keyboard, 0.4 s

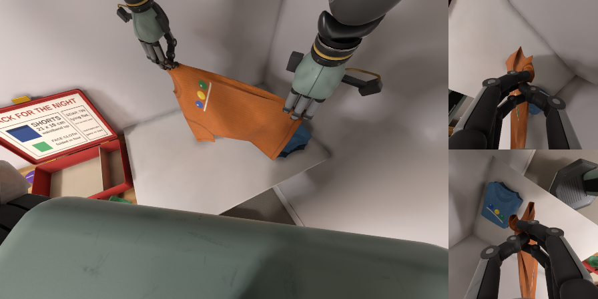R 184 283 284, 10 98 16, -49 19 -85, 0, tips 0 -1 141, 23 -2 142, 0 14 148, -23 1 143. L -169 280 483, 11 98 18, 48 -21 85, 0, tips 0 1 142, 23 2 142, 0 -14 148, -23 2 142. Base. Camera 650, 0 86 51, 100 0 0

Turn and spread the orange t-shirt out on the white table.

R> d24 r27 w29 i3 q9 l1 L> a1 r28 s25 i3 q8 l1
